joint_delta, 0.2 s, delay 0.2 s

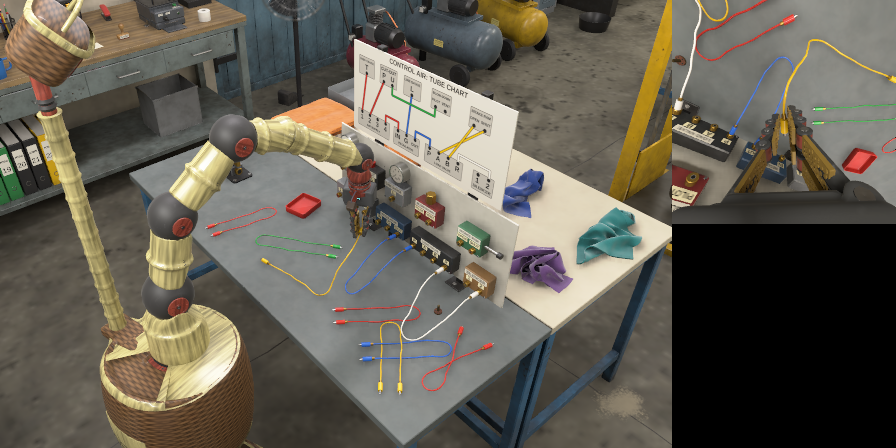R joints 15 14 27 82 5 53 -41, 637 -147 191, 9 5 -99, -38 93 1, 11. Torso joints 169. Base. Camera -585 -1046 1394, 61 50 -61, 62 -78 -2

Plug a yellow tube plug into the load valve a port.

R567604494418472470694489 B500500500
